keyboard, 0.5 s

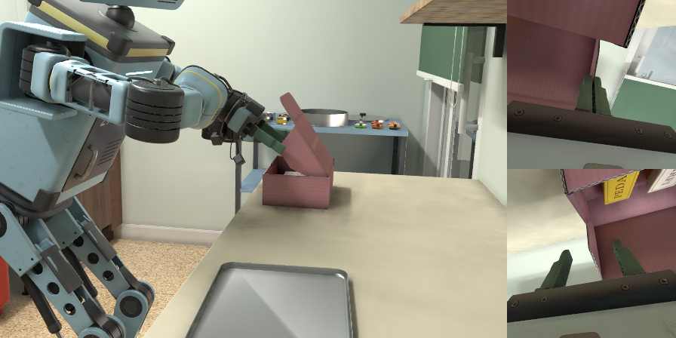R 67 207 1228, 83 54 -16, 20 -2 98, 64. L 106 215 1436, 98 7 -17, 17 1 99, 2. Base. Camera 1168, 0 21 98, 100 -2 0

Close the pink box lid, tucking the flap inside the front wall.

R> a36 r32 s66 k3 q9 j7 L> x2
